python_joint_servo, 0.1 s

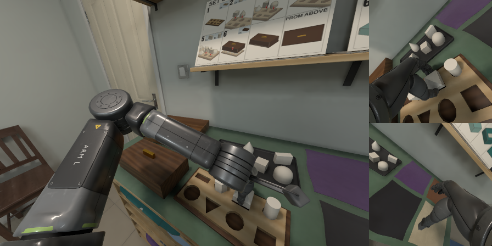R joints 140 65 -82 105 -86 101 -140, 440 -320 284, 0 0 -100, 100 0 0, 96, tips 15 -12 123, 21 106 124, 4 106 125, -13 107 122, -28 104 102. L joints 132 32 -112 126 70 -70 94, 456 69 48, 1 1 -100, -100 8 -1, 45, tips 15 -16 124, 24 -76 125, 6 -76 125, -10 -42 56, -22 -41 51. Torso joints 175. Base. Head 34 17. Camera 162 52 428, 72 54 -43, 56 -82 -10
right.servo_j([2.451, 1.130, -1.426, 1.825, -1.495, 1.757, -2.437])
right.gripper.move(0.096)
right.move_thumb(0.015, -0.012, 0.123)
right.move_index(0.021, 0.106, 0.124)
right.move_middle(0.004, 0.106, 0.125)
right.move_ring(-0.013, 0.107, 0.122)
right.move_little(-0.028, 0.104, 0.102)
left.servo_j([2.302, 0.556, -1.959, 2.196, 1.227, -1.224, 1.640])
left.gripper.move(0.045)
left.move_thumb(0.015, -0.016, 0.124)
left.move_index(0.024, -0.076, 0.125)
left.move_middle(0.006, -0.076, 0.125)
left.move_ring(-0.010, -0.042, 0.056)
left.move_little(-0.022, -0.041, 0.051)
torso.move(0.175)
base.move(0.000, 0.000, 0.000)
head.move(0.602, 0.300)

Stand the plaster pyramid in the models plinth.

left.servo_j([2.298, 0.568, -1.959, 2.200, 1.224, -1.221, 1.647])
left.gripper.move(0.030)
left.move_thumb(0.016, -0.034, 0.121)
left.move_index(0.023, -0.067, 0.124)
left.move_middle(0.006, -0.068, 0.123)
left.move_ring(-0.011, -0.042, 0.056)
left.move_little(-0.021, -0.041, 0.051)
base.move(0.000, 0.000, 0.001)
